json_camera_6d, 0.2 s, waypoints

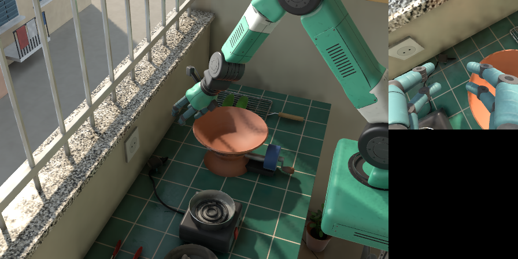R -21 -47 1375, -42 46 78, 72 -35 60, 49, tips 18 -36 146, 18 29 146, -18 29 146, -18 -29 146. Camera 1073, 2 -78 -62
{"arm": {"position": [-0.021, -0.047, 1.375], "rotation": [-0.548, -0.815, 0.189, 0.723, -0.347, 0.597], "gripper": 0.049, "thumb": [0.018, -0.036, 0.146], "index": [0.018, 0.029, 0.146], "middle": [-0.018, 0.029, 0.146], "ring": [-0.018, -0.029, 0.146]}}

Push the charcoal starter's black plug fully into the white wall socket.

{"arm": {"position": [-0.056, 0.000, 1.406], "rotation": [-0.517, -0.832, 0.202, 0.765, -0.344, 0.544], "gripper": 0.058, "thumb": [0.018, -0.037, 0.147], "index": [0.018, 0.037, 0.147], "middle": [-0.018, 0.037, 0.147], "ring": [-0.018, -0.037, 0.147]}}
